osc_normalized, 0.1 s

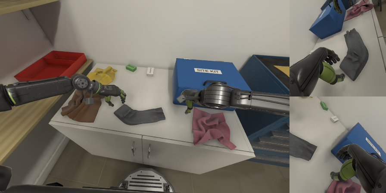R 439 -182 125, 1 0 -100, 99 11 1, 54, tips 15 12 124, 21 81 125, 4 82 125, -13 82 122, -28 84 110. L 473 177 84, 4 -8 -100, -43 90 -9, 45, tips 15 -17 124, 21 -77 125, 4 -77 125, -12 -78 122, -27 -80 110. Base. Head 3 49. Camera 101 4 574, 66 3 -75, 5 -100 0

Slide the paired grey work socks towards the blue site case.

[0.000, 0.000, 0.000, 0.000, 0.000, 0.000, -0.14, 0.000, 0.000, 0.000, 0.000, 0.000, 0.000, 0.000, 0.000, 0.000, 0.000, 0.000, 0.000, 0.000, 0.000, 0.000, 0.000, 0.000, -0.005, -0.012, -0.005, -0.111, 0.09, 0.000, 0.000, 0.000, 0.000, 0.000, 0.000, 0.000, 0.007, 0.000, 0.000, 0.006, 0.000, 0.000, 0.000, 0.000, 0.000, 0.000, 0.000, 0.000, 0.000]
